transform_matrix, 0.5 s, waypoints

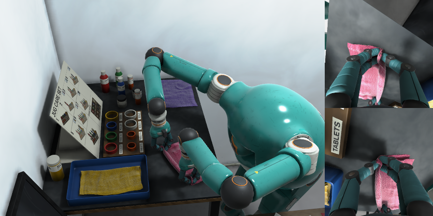R 398 -222 23, -8 0 -100, -99 -6 8, 1, tips 0 -9 146, 12 9 147, -12 9 147. L 380 -11 21, -8 -1 -100, 99 7 -8, 0, tips 0 12 145, 12 -5 146, -12 -5 146. Base. Camera 887 780 1110, -35 -71 -61, -89 46 -3
right matrix: 0.063 -0.995 -0.080 0.398 -0.998 -0.063 -0.002 -0.222 -0.003 0.080 -0.997 0.023; gripper: 0.001; thumb: 0.000 -0.009 0.146; index: 0.012 0.009 0.147; middle: -0.012 0.009 0.147
left matrix: -0.067 0.994 -0.082 0.380 0.998 0.067 -0.012 -0.011 -0.007 -0.082 -0.997 0.021; gripper: 0.000; thumb: 0.000 0.012 0.145; index: 0.012 -0.005 0.146; middle: -0.012 -0.005 0.146
base: 0.000 0.000 0.000

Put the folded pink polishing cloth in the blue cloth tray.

right matrix: 0.156 -0.988 -0.005 0.387 -0.988 -0.156 0.012 -0.209 -0.013 0.004 -1.000 0.142; gripper: 0.000; thumb: 0.000 0.009 0.138; index: 0.012 -0.004 0.141; middle: -0.012 -0.005 0.141
left matrix: -0.151 0.989 0.000 0.362 0.989 0.151 0.001 -0.005 0.001 0.000 -1.000 0.141; thumb: 0.000 -0.003 0.139; index: 0.012 0.006 0.142; middle: -0.012 0.006 0.141
